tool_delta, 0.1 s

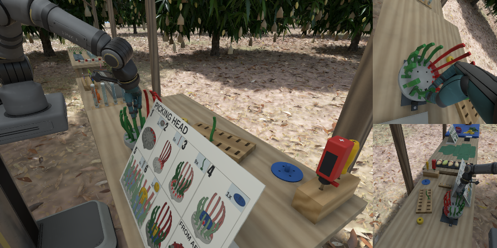R -177 284 619, -4 98 -21, 22 21 95, 0, tips 12 31 104, 14 46 105, 6 37 53. Base. Camera 479, 0 46 89, 100 0 0

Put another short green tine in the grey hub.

R500499510497500500501t501507498i501494498m500500500 B500500500
